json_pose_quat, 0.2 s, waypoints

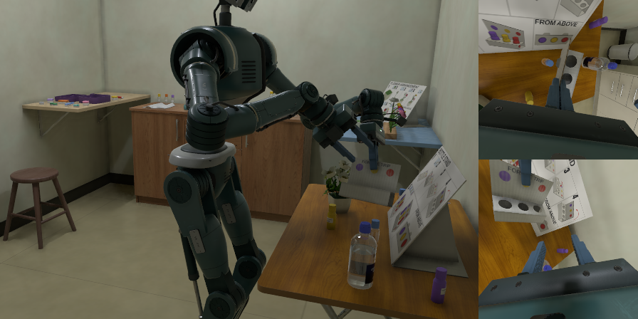R 477 -171 319, 70 28 -66, 71 -12 70, 50. L 512 -2 239, 15 -41 -90, -25 -90 37, 1. Base. Camera 542 -1322 576, -32 91 -25, 94 33 2
{"right": {"position": [0.477, -0.171, 0.319], "rotation": [0.161, 0.647, 0.642, 0.379], "gripper": 0.050}, "left": {"position": [0.512, -0.002, 0.239], "rotation": [0.201, 0.968, -0.110, 0.098], "gripper": 0.001}, "base": [0.000, 0.000, 0.000]}

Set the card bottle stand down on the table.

{"right": {"position": [0.459, -0.207, 0.295], "rotation": [0.097, 0.760, 0.544, 0.343]}, "left": {"position": [0.503, -0.029, 0.210], "rotation": [0.167, 0.946, -0.255, 0.107], "gripper": 0.000}}
